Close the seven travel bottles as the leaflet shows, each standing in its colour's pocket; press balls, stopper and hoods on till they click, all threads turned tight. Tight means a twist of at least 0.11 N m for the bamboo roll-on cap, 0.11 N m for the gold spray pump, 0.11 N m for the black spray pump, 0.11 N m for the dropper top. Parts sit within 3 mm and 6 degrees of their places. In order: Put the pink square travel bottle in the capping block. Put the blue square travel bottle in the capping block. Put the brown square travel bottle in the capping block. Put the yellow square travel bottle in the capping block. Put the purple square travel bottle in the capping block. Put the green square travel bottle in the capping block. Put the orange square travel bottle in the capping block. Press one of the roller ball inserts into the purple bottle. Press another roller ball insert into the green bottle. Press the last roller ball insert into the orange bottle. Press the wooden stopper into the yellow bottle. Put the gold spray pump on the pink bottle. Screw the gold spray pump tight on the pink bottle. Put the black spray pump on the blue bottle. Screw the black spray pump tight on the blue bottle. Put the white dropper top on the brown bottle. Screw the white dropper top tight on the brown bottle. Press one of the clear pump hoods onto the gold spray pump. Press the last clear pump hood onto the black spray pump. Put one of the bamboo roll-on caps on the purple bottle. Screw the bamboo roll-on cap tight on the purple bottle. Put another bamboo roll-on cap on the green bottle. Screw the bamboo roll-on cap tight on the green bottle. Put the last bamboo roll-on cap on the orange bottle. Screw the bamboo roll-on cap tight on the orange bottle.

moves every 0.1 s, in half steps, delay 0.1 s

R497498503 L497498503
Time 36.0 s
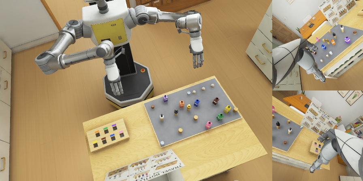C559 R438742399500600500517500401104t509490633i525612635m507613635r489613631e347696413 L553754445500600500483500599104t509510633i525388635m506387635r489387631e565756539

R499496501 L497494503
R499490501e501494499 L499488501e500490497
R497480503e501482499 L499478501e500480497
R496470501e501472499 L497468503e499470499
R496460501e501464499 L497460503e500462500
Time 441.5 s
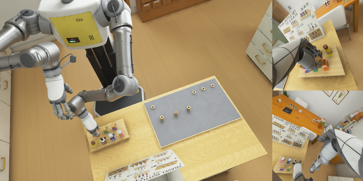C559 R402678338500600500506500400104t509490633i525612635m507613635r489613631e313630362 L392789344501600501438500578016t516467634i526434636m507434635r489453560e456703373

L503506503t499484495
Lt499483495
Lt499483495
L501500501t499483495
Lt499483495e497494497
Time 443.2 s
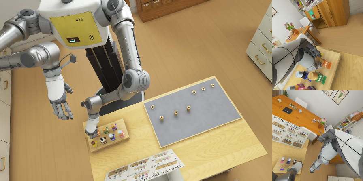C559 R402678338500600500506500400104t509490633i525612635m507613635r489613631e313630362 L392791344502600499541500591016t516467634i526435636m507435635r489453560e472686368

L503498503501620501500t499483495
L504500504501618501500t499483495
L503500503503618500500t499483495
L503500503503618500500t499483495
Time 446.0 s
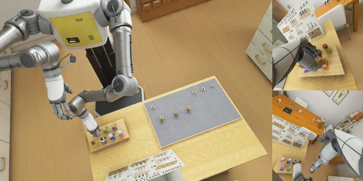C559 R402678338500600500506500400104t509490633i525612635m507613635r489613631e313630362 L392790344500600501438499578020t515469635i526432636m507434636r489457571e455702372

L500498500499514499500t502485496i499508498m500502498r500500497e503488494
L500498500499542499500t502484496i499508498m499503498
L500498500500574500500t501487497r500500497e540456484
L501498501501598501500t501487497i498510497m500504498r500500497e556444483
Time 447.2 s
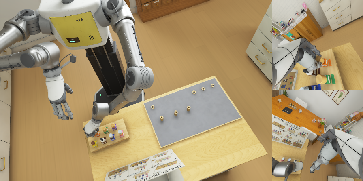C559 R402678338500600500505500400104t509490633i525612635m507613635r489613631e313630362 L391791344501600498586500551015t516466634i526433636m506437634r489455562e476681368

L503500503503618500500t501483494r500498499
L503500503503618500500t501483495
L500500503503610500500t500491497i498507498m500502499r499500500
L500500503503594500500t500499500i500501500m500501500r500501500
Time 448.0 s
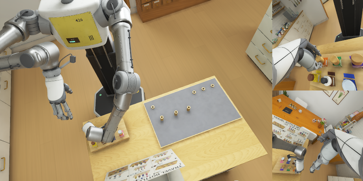C559 R401678338500600500506500400104t509490633i525612635m507613635r489613631e313630362 L392791344500600499578500437019t515468634i527431636m506436634r489454560e461687367

L503496503500388500500t499504500i500495500m500496500
L500496503499382501500t499504499m500493500r500502505
L497496503499382501500t500503500i499498500r500503507
L497496503499380501500t500499500r500502507
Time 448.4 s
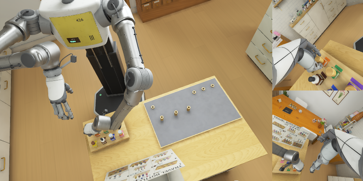C559 R402678338500600500506500400104t509490633i525612635m507613635r489613631e313630362 L392791344501600500600499506027t515472634i527427636m506431635r489455561e475683368

L499496501499380501500t500499500r500500506
L499496501497382500500e469516496
L501498504497382500500e453530497
L501498504497382497500r500500501
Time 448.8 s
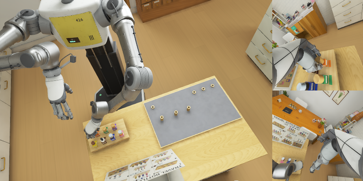C559 R402678338500600500505500400104t509490633i525612635m507613635r489613631e313630362 L392791344500600501562499578028t515472634i526427636m506427635r489457570e473681368

L500498503497382497500e438558507
L500500506499382496500i500500499e433564511
L498500504499390496500t500498500i500505499m500502500
L498498504499406496500t501496501i500506500m500504501e439554517
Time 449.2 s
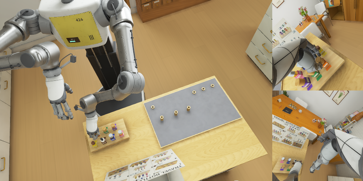C559 R402678338500600500506500400104t509490633i525612635m507613635r489613631e313630362 L392791344499600501483499599028t515472634i526427636m506427635r489457571e463692369

L498498504497430497500t501496500i500504500
L500498506499464499500t501495500i500505500m500504500
Lt500499500i500501500m500506500
hold
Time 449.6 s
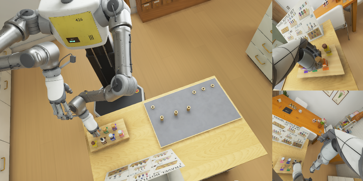C559 R401678338500600500506500400104t509490633i525612635m507613635r489613631e313630362 L392791344500600501438499579020t515468634i526432636m506432636r489457571e455700372

L501498501t500498499i500502499m500500499
L500498500499508499500t501490497i499505498m500502498r500500499
L500498500499536499500t502484496i499508498m500505498r500500497e516478491
L500498500500566500500t502481495i498510498m500508497
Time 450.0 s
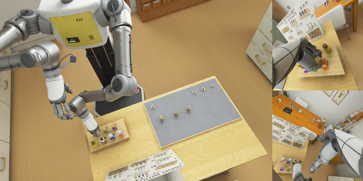C559 R402678338500600500506500400104t509490633i525612635m507613635r489613631e313630362 L392791344500600501439500580018t516468634i526433635m506434635r489457571e454700371

L501498501500594500500t502482495i498510497r500500497e551444482
L503498503500610500500t501483495r500500497
L503500503501616501500t501483495r500500497e563436488
L503498503501618501500t501483495r500500497
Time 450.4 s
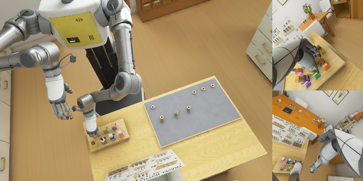C559 R402678338500600500506500400104t509490633i525612635m507613635r489613631e313630362 L392791344502600500495500600016t516466634i526434636m507434635r489457567e463690368

L501498501501618501500t501483495r500499497e557454499
L500500503503618503500t501483495r500499497
L500498503503618503500t501483495
L504498504501618501500t501483495r500499498
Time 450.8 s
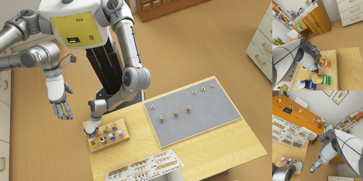C559 R402678338500600500506500400104t509490633i525612635m507613635r489613631e313630362 L391791344502600499571500571016t516466634i526434636m507434635r489456563e473681367

L506500503503618500500t501483495
L504500502503618500500t501483495r500498499
L501500501503618500500t501483495
L501500501503614500500t501489497i499506498m500505498
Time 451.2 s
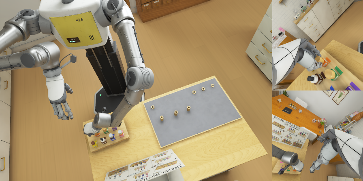C559 R402678338500600500505500400104t509490633i525612635m507613635r489613631e313630362 L392791344501600498600499495016t516466634i526434636m507434635r489454561e474683368

L500500503503598500500t500497500i500501500m500501500r500501500
L500498503503566500500t500501500i500499500m500499500
L500498503501504499500
L503500503501448499500i500499500m500499500
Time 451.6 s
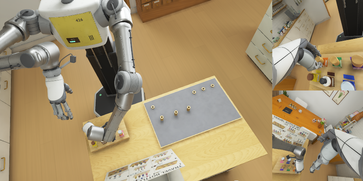C559 R402678338500600500506500400104t509490633i525612635m507613635r489613631e313630362 L392791344499600499575500434019t515468635i526433636m507434635r489454561e461688367

L503500503500408500500t500500499i500499500m500499500
L503498503500390500500t500503500i500496500m500496500
L500496503499382501500t499504500i500496500m500494500r500501504
L497496503499382501500m500496500r500502506
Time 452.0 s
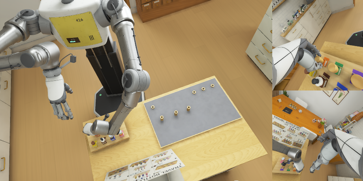C559 R402678338500600500506500400104t509490633i525612635m507613635r489613631e313630362 L392792344501600500598499481023t515469634i526430636m507431635r489454561e472685368

L497496503499382501500t500501500r500502507
L497496503499382501500r500501506
L499496501499382501500t500499500r500500504e462502492
L503498503497382500500
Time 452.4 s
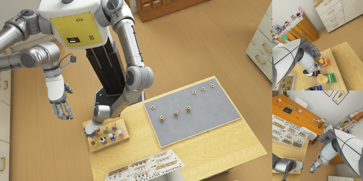C559 R402678338500600500505500400104t509490633i525612635m507613635r489613631e313630362 L391791344500600501580499560029t515472634i526427636m507427635r489457569e474680367

L501498504497382497500r500500501e443538498
L501500507499382496500r500500501e436550502
L498498504499382496500e430556508
L498500504499386496500t500497500i500504500m500503500
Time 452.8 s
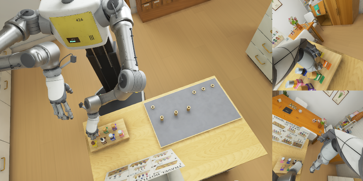C559 R402678338500600500506500400104t509490633i525612635m507613635r489613631e313630362 L392791344499600501509499600028t515471634i526427636m507427635r489457571e465686367

L500498506499402496500t501495500i500506500m500505500e440554515
L500498506497424497500t501495500i500507500m500505500
L500498503499458499500t501495500i499507500m500505500
Lt500501500i499502499m500505500
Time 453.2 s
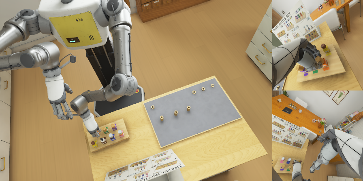C559 R402678338500600500506500400104t509490633i525612635m507613635r489613631e313630362 L392791344500600501443499582020t515468635i526432636m507431635r489457571e455697370

Lt500496499i499504498m500501499
Lt501488497i499506498m500502498r500500498
L500498503499506499500t502484496i499508498m500504498r500500497
L500498503499532499500t501486496r500500497e512480492
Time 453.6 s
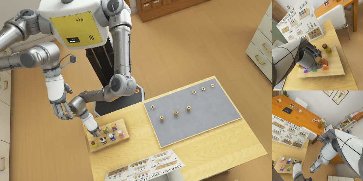C559 R402678338500600500506500400104t509490633i525612635m507613635r489613631e313630362 L392791344500600501438499579018t515468635i526434636m507433635r489457571e453698371

L501498501500562500500t501487496r500500497
L503498500500590500500t501487496i498509497m500505498r500500497e549450484
L501500501500608500500t501485496i498510497m500506497r500500497e556444486
L503500503501616501500t501484495i498511497m499507497r500499497e561440489
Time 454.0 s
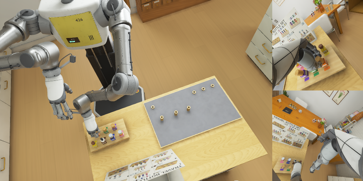C559 R401678338500600500506500400104t509490633i525612635m507613635r489613631e313630362 L392791344501600500473500596017t516466634i526434636m507433635r489457566e458692368

L501500504501618501500t501483494r500499497
L501500501501620501500t501482495r500499497e561460500
L500498503503620503500t501483495
L503500503503618503500t501483495r500499498
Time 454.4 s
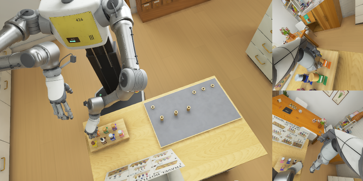C559 R402678338500600500506500400104t509490633i525612635m507613635r489613631e313630362 L391791344502600499552500585016t516466634i527434636m506434635r489455562e469681367

L504500504501618501500t501483494
L506500503501618501500t501483494r500498499
L504502502503618500500t501483495
L501502501503618500500t501483495i497511496
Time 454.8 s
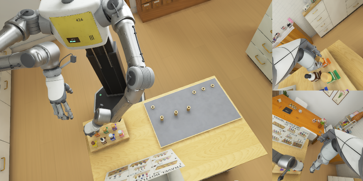C559 R402678338500600500505500400104t509490633i525612635m507613635r489613631e313630362 L392791344501600498598499518016t516466634i527434636m506434635r489454560e476682368

L501500501503614500500t500488497i498508498m500505499
L500500503503600500500t500496499i500502499m500501499
L500500503501570499500t500500499i501500500m500499500
L501500504501512499500t500500499i500499500
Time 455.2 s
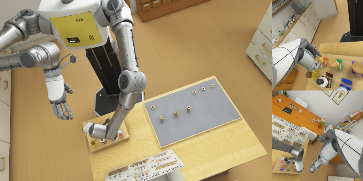C559 R402678338500600500505500400104t509490633i525612635m507613635r489613631e313630362 L392791344499600499582500442017t516467634i526434636m506434635r489453560e464688368

L501500504501454499500t500501500i500499500m500499500
L503500503500410500500i500498500m500499500
L503498503500390500500t500502500i500496500m500497500
L501496501499382501500t499503500i500496500m500495500
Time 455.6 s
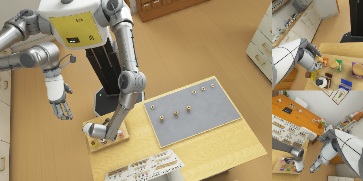C559 R402678338500600500506500400104t509490633i525612635m507613635r489613631e313630362 L392792344501600499592499460021t515469634i527432636m506432635r489453560e469688368

L497494503499382501500t500502500m500497500
L494496503500382503500r500501501
L497496500499382501500i499498499r500502505
L499498501497382500500m501500500r500501506e456494489
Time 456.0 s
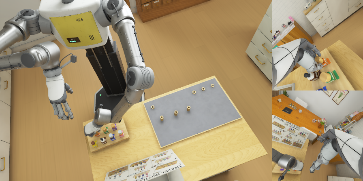C559 R402678338500600500505500400104t509490633i525612635m507613635r489613631e313630362 L392792344501600501591499541027t515471634i527428636m506428635r489453561e475680368

L501498501497382500500r500501506e445512491
L503498503497382497500i499500500r500501505
L501498504497384497500i500501500r500502504e439546502
L500498506499382496500r500501503e433556508
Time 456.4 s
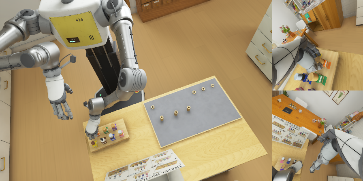C559 R402678338500600500506500400104t509490633i525612635m507613635r489613631e313630362 L392791344499600501531499595028t515471634i526427635m507428635r489456568e466682366

L498498504499386496500t500499500i500501500m500501500e435558512
L500498506499400496500t501496500i500504500m500504500
L500498506499422496500i500504500
L501498504500454497500t501497500i500505500m500504500
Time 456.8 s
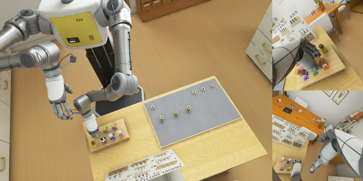C559 R402678338500600500506500400104t509490633i525612635m507613635r489613631e313630362 L392791344499600501455499589025t515470634i526429635m507429635r489457571e455693369

Lt500497500i500505500m500504500
Lt500502500i500499500m500504500
L500498503499500499500i500499500m500505500
Lt500495499i499504499m500501499
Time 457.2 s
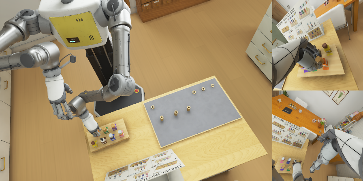C559 R402678338500600500506500400104t509490633i525612635m507613635r489613631e313630362 L392791344500600501438499578020t515469634i526432636m507434635r489457571e452697370

Lt501488497i499508498m500503498r500500497
L500498503499500501500t501491499i499506499m500501499
L501498501496502501500t500491498m500503499r500500497
L501500501497526500500t500490498i499507498r500500497
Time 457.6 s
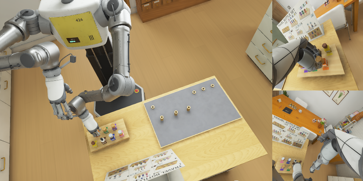C559 R402678338500600500506500400104t509490633i525612635m507613635r489613631e313630362 L392791344500600501438500578017t516467634i526432636m507436635r489456569e452697370

L501500501500558500500t500489497i499508497m500504498r500500497
L501500501500588500500t501488496r500500497e548458487
L503500500499606501500t501487496i498509497m500505498r500499497e558444486
L501500501501616501500t501485495i498510497r500499497
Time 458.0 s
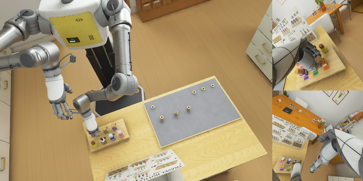C559 R402678338500600500506500400104t509490633i525612635m507613635r489613631e313630362 L392791344500600499469501595016t516467634i526433635m507436634r489456565e458692368

L501500501501618501500t501485496r500499497e562446493
L501498501501618501500t501485496r500499498
L500498503501618501500t500485496e556474505
L500500503501618501500t500485496r500498499
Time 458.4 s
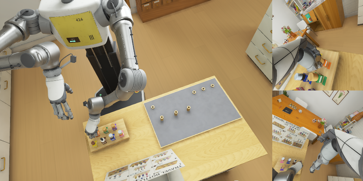C559 R402678338500600500506500400104t509490633i525612635m507613635r489613631e313630362 L391791344500600499549501587016t516466634i526432636m507436634r489455561e469681367

L503500503501620501500t500485496
L507502502503618500500t500485496
L506502500503618500500t500485495
L501502501504618502500t500485495
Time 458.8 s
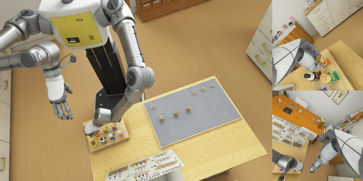C559 R402678338500600500505500400104t509490633i525612635m507613635r489613631e313630362 L391791344500600499598500522016t516466634i526433635m507436634r489453560e476683369

L501500501504616502500t500488497i499509498m499504499
L501500501503602500500t500496499i499503499m500502499
L500500503501580499500t500501500i499500500m501500500
L500500503501524499500i500499500m501499500
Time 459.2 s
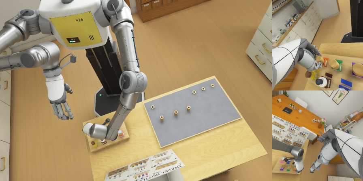C559 R402678338500600500505500400104t509490633i525612635m507613635r489613631e313630362 L392792344499600500583501445016t516467634i526432636m507436634r489453560e465690368

L500500503501464499500t500501500i500499500m500498500
L503500503500416500500i500499500
L503498503499394501500t500502500i500497500m500497500
L503496503499384501500t500503500i500496500m500496500
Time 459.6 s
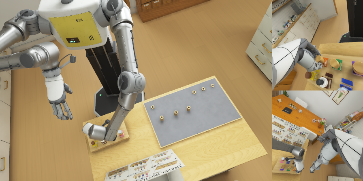C559 R402678338500600500506500400104t509490633i525612635m507613635r489613631e313630362 L392792344500600501590500456020t515469634i526431636m507434634r489453560e468690369

L499494501499382501500i500497500
L496494501500382503500t500501500m500499500
L496494501499382501500t500499500
L499496501499382501500m500498501r500502504
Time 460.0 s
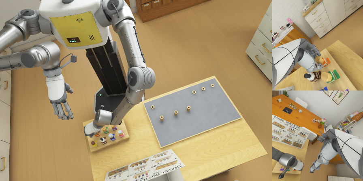C559 R402678338500600500505500400104t509490633i525612635m507613635r489613631e313630362 L392792344499600501593500536027t515472634i526427636m507431634r489453560e476682368

L501498501497380500500m500497501r500503507e465522498
L503500503497382497500r500502507
L504500504499382496500e449558507
L503498503499382496500r500500503e436560508
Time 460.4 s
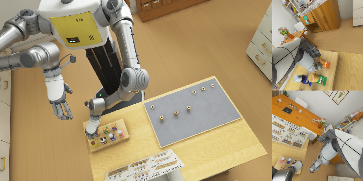C559 R402678338500600500506500400104t509490633i525612635m507613635r489613631e313630362 L391791344498600501535500594027t515471634i526427636m507428635r489456567e469684367

L498498504499384496500t500499500i500503499m500501500r500501503e432560512
L497500506499396496500t501496500i500506499m500505500
L498498504499414496500t501496500e444548517
L501498504499448496500t501496500i500504500m500505500
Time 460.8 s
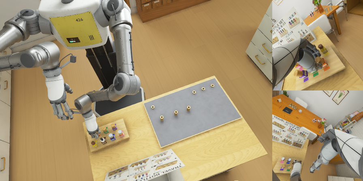C559 R402678338500600500506500400104t509490633i525612635m507613635r489613631e313630362 L392791344498600500458499591023t515469634i526430635m507430635r489457571e458695370

L501498504497480497500t500501500i500499500m500505500
Lt500497499i499500500m499502499
Lt501489497i499503499m499504498r500499498
L500498503500502500500t501489497m499503498r500500497
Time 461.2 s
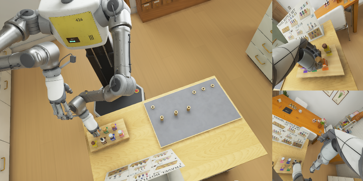C559 R402678338500600500506500400104t509490633i525612635m507613635r489613631e313630362 L392791344500600499438501578020t515469634i525432635m507434636r489457571e453699371

L500498500500526500500t501490497i500505499m500504498r500500497
L500498500500558500500t500490498m500505498r500500497e529468487
L501498501500588500500t500489497i499506498r500500497
L501498501500606500500t501487497i499507498m500506498r500500497e556440483
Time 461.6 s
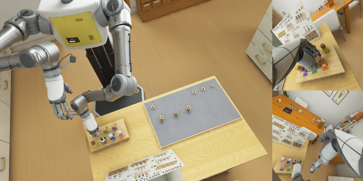C559 R401678338500600500506500400104t509490633i525612635m507613635r489613631e313630362 L391792344500600499454501589017t516466634i526432635m507434635r489456567e456696370

L504498502500616500500t501486496m500507497r500499497
L501498501501618501500t501485495i499507498r500499497e561442492
L501500501501618501500t501485495r500499497
L501498501503618503500t500485495e552470503
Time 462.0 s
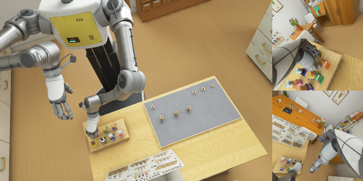C559 R402678338500600500506500400104t509490633i525612635m507613635r489613631e313630362 L391792344500600499530501595016t516466634i526432635m507434635r489456563e467685367

L503498503503618503500t500486496r500499498
L503500503501618501500t500486496r500498499
L504500502501618501500t500486495
L504500502503618500500t500486496
